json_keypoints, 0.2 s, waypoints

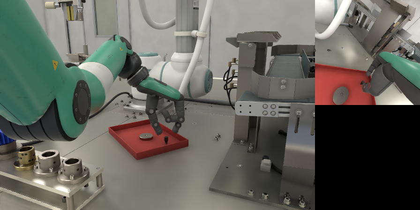R 770 107 906, 2 -4 -100, 50 -87 5, 15, tips 21 33 153, 23 83 155, 9 54 93. Camera 96 -194 1190, 86 42 -28, 44 -90 -2
{"arm": {"points": [768.0, 112.2, 1025.4, 761.8, 122.0, 904.7, 779.0, 92.0, 906.4], "thumb": [21.4, 33.5, 153.3], "index": [23.2, 82.7, 155.0], "middle": [8.9, 54.2, 92.8]}}

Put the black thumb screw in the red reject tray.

{"arm": {"points": [767.8, 91.4, 1051.2, 761.5, 101.1, 930.5, 778.6, 71.2, 932.1], "thumb": [21.6, 33.3, 153.3], "middle": [8.8, 54.5, 92.2]}}
